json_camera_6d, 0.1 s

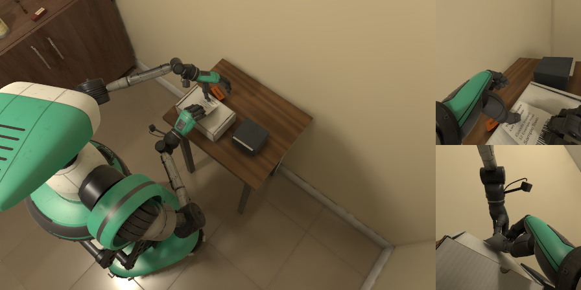R -82 -151 1273, 61 -45 65, 27 -66 -71, 0, tips 15 42 123, 21 53 125, 4 53 125, -12 50 121, -28 50 110. L 2 -214 1303, 32 62 72, -94 33 14, 76, tips 15 -1 124, 21 -93 125, 4 -92 125, -13 -93 122, -27 -94 107. Base. Camera 1998, 0 -40 -92
{"right": {"position": [-0.082, -0.151, 1.273], "rotation": [-0.748, -0.604, 0.275, 0.270, -0.655, -0.706], "gripper": 0.000, "thumb": [0.015, 0.042, 0.123], "index": [0.021, 0.053, 0.125], "middle": [0.004, 0.053, 0.125], "ring": [-0.012, 0.050, 0.121], "little": [-0.028, 0.050, 0.110]}, "left": {"position": [0.002, -0.214, 1.303], "rotation": [0.150, 0.712, -0.686, -0.935, 0.327, 0.135], "gripper": 0.076, "thumb": [0.015, -0.001, 0.124], "index": [0.021, -0.093, 0.125], "middle": [0.004, -0.092, 0.125], "ring": [-0.013, -0.093, 0.122], "little": [-0.027, -0.094, 0.107]}, "base": [0.000, 0.000, 0.000]}

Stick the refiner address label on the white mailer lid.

{"right": {"position": [-0.081, -0.151, 1.276], "rotation": [-0.748, -0.604, 0.275, 0.270, -0.655, -0.705], "gripper": 0.000, "thumb": [0.015, 0.049, 0.121], "index": [0.020, 0.048, 0.123], "middle": [0.004, 0.050, 0.124], "ring": [-0.012, 0.049, 0.121], "little": [-0.028, 0.051, 0.110]}, "left": {"position": [0.003, -0.209, 1.313], "rotation": [0.149, 0.713, -0.685, -0.935, 0.327, 0.136], "gripper": 0.076, "thumb": [0.015, -0.001, 0.124], "index": [0.021, -0.093, 0.125], "middle": [0.004, -0.092, 0.125], "ring": [-0.013, -0.093, 0.122], "little": [-0.028, -0.094, 0.107]}, "base": [0.000, 0.000, 0.000]}
